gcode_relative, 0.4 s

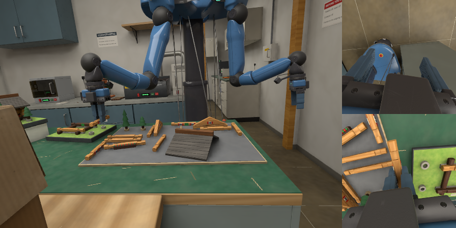R 423 -537 98, 2 -1 -100, -28 -96 0, 13. L 352 405 57, 7 5 -100, 88 -47 4, 94. Base. Camera 1175 -316 271, -97 9 -23, 11 99 -7

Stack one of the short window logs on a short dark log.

T1 G91 G1 X-67.6 Y-63.0 Z-8.2 A1.1 B1.0 C-3.9 S0.0
